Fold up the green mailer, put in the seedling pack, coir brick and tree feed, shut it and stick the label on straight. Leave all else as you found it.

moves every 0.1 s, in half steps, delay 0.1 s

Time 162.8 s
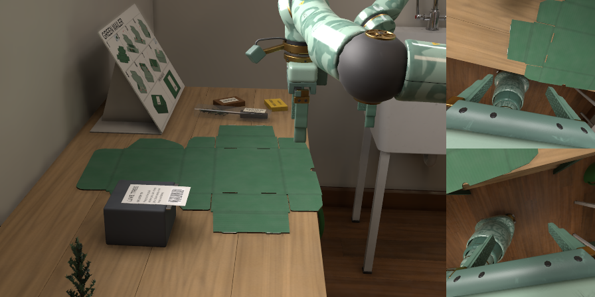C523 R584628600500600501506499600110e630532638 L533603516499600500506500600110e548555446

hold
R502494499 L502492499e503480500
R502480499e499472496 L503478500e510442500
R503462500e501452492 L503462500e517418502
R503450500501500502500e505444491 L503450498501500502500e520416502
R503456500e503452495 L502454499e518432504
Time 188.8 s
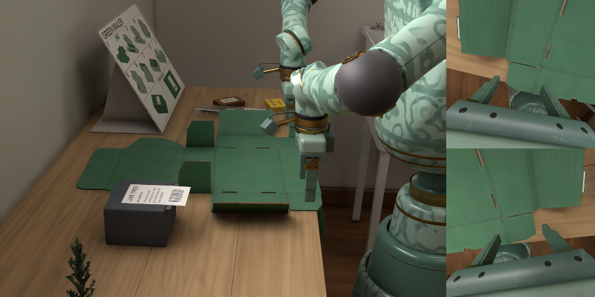C523 R541642615500600496502504600085e554565684 L540642531500600504502496600085e550565460

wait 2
R502524500 L500522502
R504546498 L500544502500502500500
R502540498 L502540502
R500522496 L502524502
R502510494 L500510508
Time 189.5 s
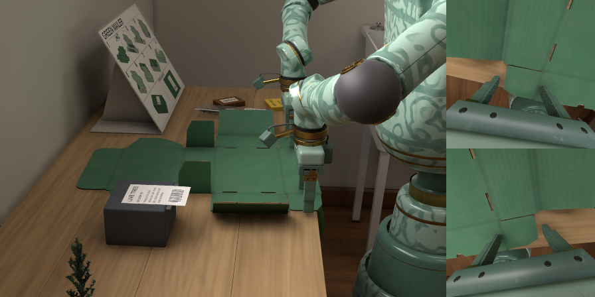C523 R541649614500600496502504600085e555569683 L540648531500600504503496600085e551569462

R502506488 L500504512
R502504484e490502490 L502504516
R500504484e490500490 L502504514
L500504510
hold
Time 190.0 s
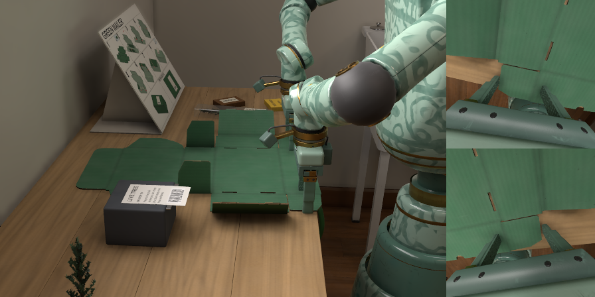C523 R542649612500600497502503600085e552569680 L540649533499600503502498600086e549570464

hold
R500504494
R500504492
hold
R500504492
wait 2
R500500492506500500500 L500498508496500500500
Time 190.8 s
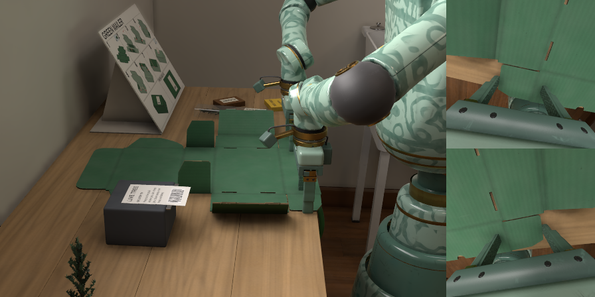C523 R542649612500600497502503600086e552569680 L540649533499600502502498600086e549570465

R500496494514500500500 L500496508486500500500
R500494494518500500500 L500494508482500500500
R500494492520500500500 L500494508480502500500
R500492492524500500500 L502492508476502500500
R500488490524500500494 L502490510476502500494
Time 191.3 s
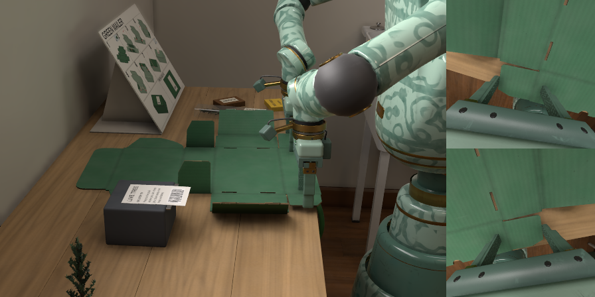C523 R542648612500599511502489599086e546568672 L540648534499599488502512599086e543569472

R498476486500498500500 L500476514500502500500
R500460480472498500487 L500460520528502500487
R502450476460498501500 L502450524542502499500
R501454468456498501486 L503454532544500497486
R501462466458500501500 L503462534542500497500
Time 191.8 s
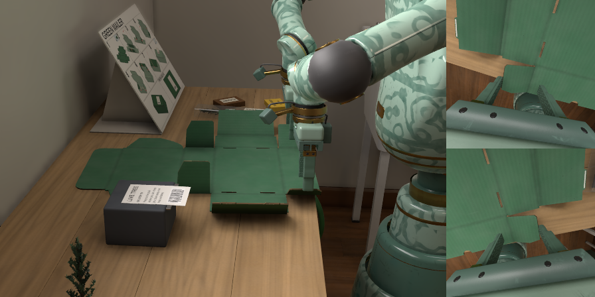C523 R541639609500600507502493600072e545563674 L540639536499600493502507600073e543564470

R501472460458500499492 L503472542542500497492
R501478458458500499500 L503478542540500499500
R501488456462500499495 L503488544538500499495
R501496456468500501500 L503496544534500497500
R501506456472500500500 L503506544528500498500
